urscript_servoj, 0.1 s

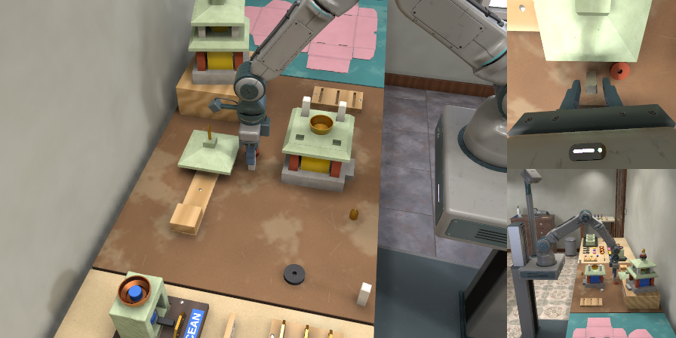R joints -2 52 4 94 -6 35 1, 610 47 53, 0 0 -100, 15 -99 0, 37. Torso joints 584. Base. Camera 383 860 873, 18 -67 -72, -96 -26 0
servoj([-0.0329, 0.8995, 0.0760, 1.6333, -0.1087, 0.6160, 0.0159])
rq_move(169)
set_torso([0.584])
set_base([0.000, 0.000, 0.0000])

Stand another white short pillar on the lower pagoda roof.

servoj([-0.0321, 0.8992, 0.0761, 1.6339, -0.1087, 0.6159, 0.0153])
rq_move(235)
